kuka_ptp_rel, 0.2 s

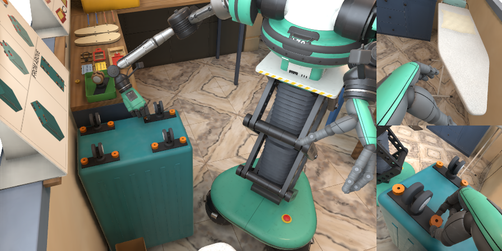R joints 4 59 -9 57 102 -86 -100, 290 -501 738, -24 9 -97, 34 94 0, 11, tips 15 28 124, 15 62 125, 7 45 63, -10 43 56, -22 42 51. L joints 70 65 -57 135 -136 97 -34, 483 211 1109, 59 -40 -70, -36 -91 21, 96, tips 15 12 123, 21 -106 124, 4 -106 125, -13 -107 122, -28 -104 102. Torso joints 299. Base. Camera 944 232 1568, -58 -45 -68, -60 80 -2

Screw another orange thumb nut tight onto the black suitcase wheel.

R: PTP_REL {A1 0.26, A2 -0.18, A3 -0.16, A4 -0.33, A5 -0.16, A6 0.00, A7 -0.17}
R: GRIP(0.0)
R: SET_thumb({thumb_x 1.3, thumb_y 0.4, thumb_z -0.4})
